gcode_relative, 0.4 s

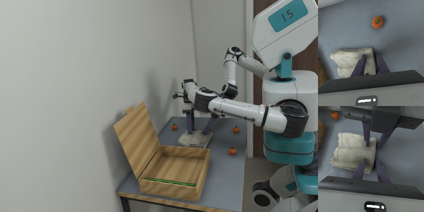R 425 -20 21, 50 12 -86, 4 -99 -11, 38. L 506 -18 18, 0 11 -99, 4 -99 -11, 38. Base. Camera 120 1075 609, 43 -83 -34, -90 -41 -14

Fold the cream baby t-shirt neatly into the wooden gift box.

T1 G91 G1 X0.6 Y0.2 Z-0.6 A-0.4 B-0.2 C0.0 S29.8
T2 G91 G1 X0.0 Y-0.1 Z-0.6 A0.3 B0.4 C0.0 S30.4
